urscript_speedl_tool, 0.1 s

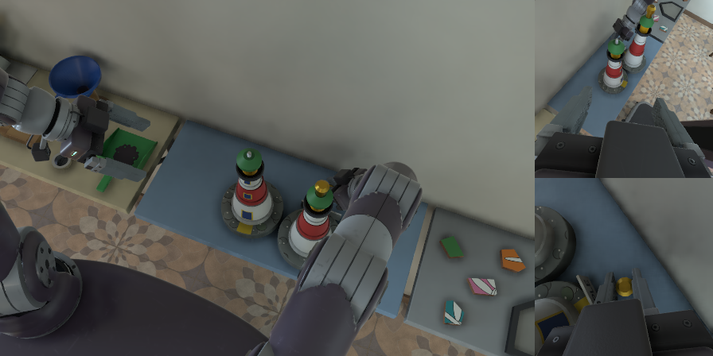R 152 1061 512, -44 79 43, 71 1 71, 26. L -220 734 427, 73 69 3, 4 0 -100, 91. Base. Camera 1098, 0 89 45, 100 0 0

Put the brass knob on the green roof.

speedl(in_tool([0.028, -0.006, -0.190, -0.02, -0.05, 0.11]), a=5) # right
rq_move(220) # right
speedl(in_tool([0.000, 0.000, 0.000, 0.00, 0.00, 0.00]), a=5) # left
rq_move(7) # left
set_base([0.000, 0.000, 0.00])
